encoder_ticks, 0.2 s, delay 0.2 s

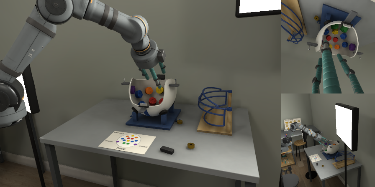R joints 47 -1 32 85 39 49 31, 659 -402 233, 71 2 -70, -60 55 -59, 72. Torso joints 671. Base. Camera -196 -695 437, 88 38 -29, 38 -92 -7
2587,2031,2412,3010,2489,2601,2400,72,671,0,0,2048

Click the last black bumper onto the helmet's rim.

2580,2075,2452,2893,2204,2764,2632,72,671,0,0,2048
